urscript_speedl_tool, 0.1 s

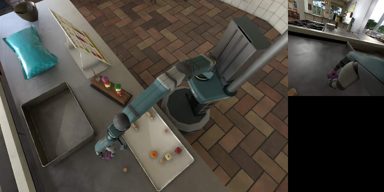R -192 765 45, 8 90 -43, -99 0 -17, 17, tips 15 23 124, 15 67 125, 6 44 65. Camera 810, -1 90 44, 100 1 0

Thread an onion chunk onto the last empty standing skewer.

speedl(in_tool([-0.135, 0.020, -0.175, -0.08, 0.00, 0.17]), a=5)
rq_move(250)
set_thumb([0.000, 0.000, 0.000])
set_index([0.000, 0.000, 0.000])
set_middle([0.000, 0.000, 0.000])
